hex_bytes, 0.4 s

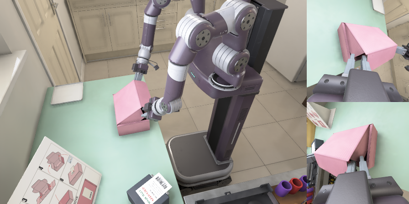R -121 712 905, -29 71 -64, -45 48 75, 14. L -60 695 674, -50 71 50, 16 -49 86, 22. Base. Camera 833, -2 68 73, 100 3 0

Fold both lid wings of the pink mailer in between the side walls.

800800800800800800E2E8E98C5668811546BFEC56800800800
